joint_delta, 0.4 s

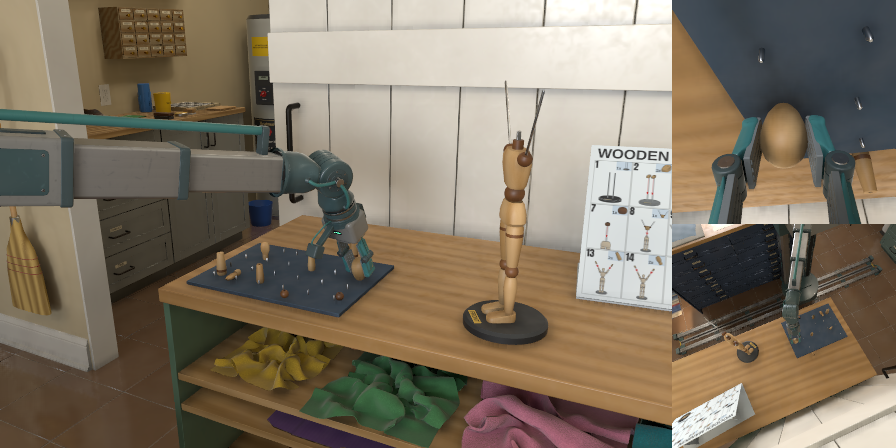R joints 32 82 141 141 11 -59 -26, 769 -403 38, 42 -7 -91, 17 98 1, 32. Torso joints 703. Base. Camera -230 -880 474, 84 45 -30, 46 -89 -2

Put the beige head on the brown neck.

R500510499499499490502468 B500500500
